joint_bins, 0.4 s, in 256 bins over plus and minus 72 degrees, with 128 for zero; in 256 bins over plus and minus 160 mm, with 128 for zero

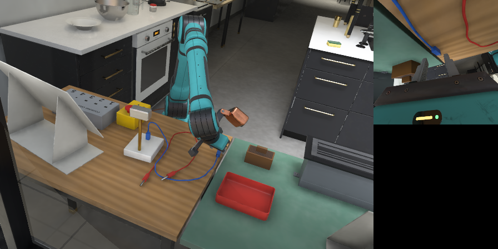R joints -10 23 87 25 100 -141, 732 213 48, -54 33 -78, -52 -86 0, 40. Base. Camera 1673 103 713, -85 -2 -52, -8 99 11

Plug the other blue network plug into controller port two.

127 130 131 129 130 124 92 128 128 128
